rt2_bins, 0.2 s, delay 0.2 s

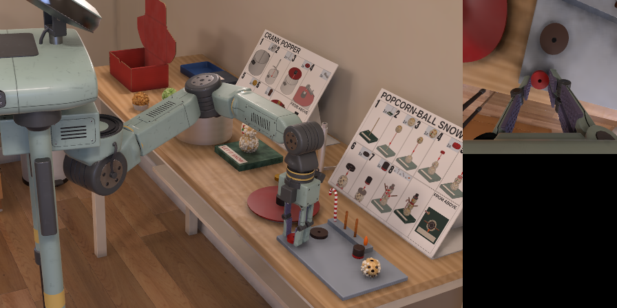R 661 -178 36, 0 0 -100, 45 -89 0, 31. Base. Camera 25 -1491 914, 30 85 -42, 95 -32 4

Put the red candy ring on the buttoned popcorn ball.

0 130 150 141 128 128 128 253 128 128 128
